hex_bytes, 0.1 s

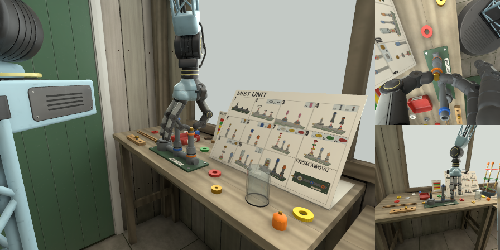R 9 175 687, 0 100 1, -93 1 -36, 12, tips 0 -21 158, 30 95 176, 0 14 160, -30 94 176. Camera 312, 0 23 97, 100 1 0

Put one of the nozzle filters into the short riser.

80080080080180081CFFF8007EE80380080080080082E816800800800
